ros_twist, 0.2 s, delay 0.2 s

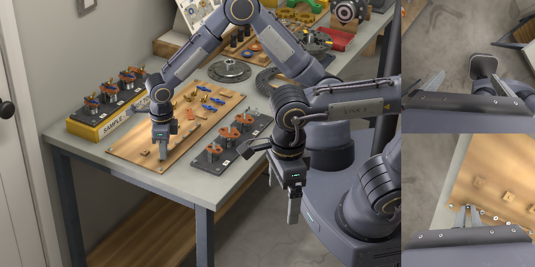R 505 -288 35, 0 0 -100, -26 -96 0, 12. L 342 285 309, 0 0 -100, 0 -100 0, 110. Base. Camera 718 1267 1210, -17 -80 -58, -98 21 -1

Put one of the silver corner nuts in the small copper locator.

right_twist: {linear: {x: -0.001, y: 0.001, z: 0.050}, angular: {x: 0.00, y: 0.00, z: 0.00}}
right_gripper: {position: 0.000}
left_twist: {linear: {x: 0.000, y: 0.000, z: 0.000}, angular: {x: 0.00, y: 0.00, z: 0.00}}
left_gripper: {position: 0.110}
cmd_vel: {linear: {x: 0.000, y: 0.000}, angular: {z: 0.00}}
